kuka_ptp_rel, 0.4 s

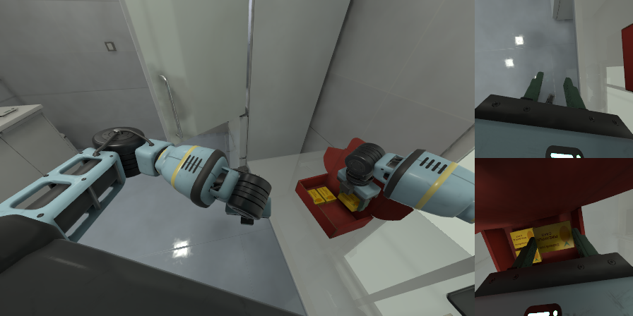R joints 92 39 -91 84 68 -89 106, 549 -298 109, 11 -28 -96, -86 -51 5, 68. L joints 96 22 -97 122 59 -94 109, 387 56 145, 39 6 -92, 14 -99 -1, 41. Torso joints 501. Base. Head 14 40. Camera 118 21 595, 74 18 -65, 24 -97 0

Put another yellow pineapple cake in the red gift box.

R: PTP_REL {A1 -4.55, A2 -2.12, A3 -2.81, A4 -4.31, A5 -2.79, A6 6.46, A7 0.72}
R: GRIP(66.8)
L: PTP_REL {A1 0.19, A2 0.01, A3 0.12, A4 0.18, A5 0.07, A6 -0.18, A7 0.10}
